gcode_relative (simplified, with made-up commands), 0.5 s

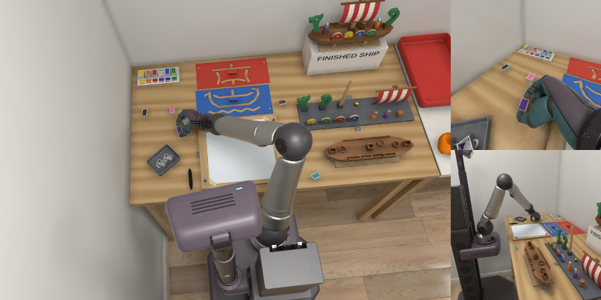R 501 281 18, -11 56 -82, 98 18 0, 21, tips 15 22 124, 15 72 125, 6 43 74, -10 40 66, -21 40 59. Base. Camera -203 138 1283, 42 -2 -91, -11 -99 -3

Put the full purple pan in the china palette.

G91 G1 X0.1 Y-0.4 Z2.9 A0.0 B0.0 C0.0 S0.0
M100 (thumb) 0.7 7.6 -1.4
M100 (index) 1.7 -7.1 -1.3
M100 (middle) 0.1 -0.1 -2.3
M100 (ring) 0.0 0.0 -2.0
M100 (little) -0.2 0.0 -2.1
